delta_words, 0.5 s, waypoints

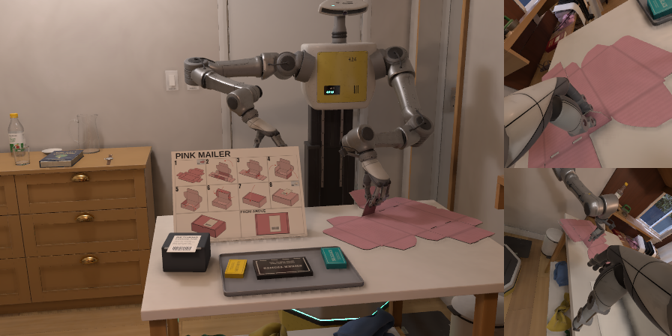R 53 441 1896, 0 100 0, 90 0 -44, 104, tips 9 -10 133, 25 113 135, 6 113 135, -11 114 131. L 404 580 1740, -10 98 15, -56 -18 81, 0, tips 17 -42 134, 24 -55 136, 6 -56 134, -11 -55 131. Base. Camera 633, -1 25 97, 100 2 0

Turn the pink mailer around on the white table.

R right 0t500500500m500500501r500501500 L left 7 down 1 near 24 tipaway 2 ccw 12 tipleft 2t499471487i497518492m500505497r500507497 B500500500
